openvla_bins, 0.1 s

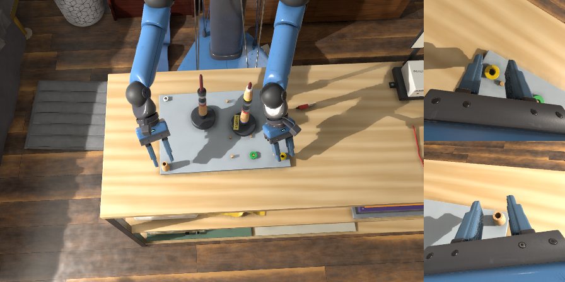R -155 59 1265, 29 90 33, -93 35 -14, 40. L 240 44 1319, 25 82 52, -92 36 -14, 38. Base. Camera 1290, 0 -37 -93

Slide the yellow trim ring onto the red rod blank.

128 128 128 128 128 128 108 128 129 131 128 128 128 103 128 128 128
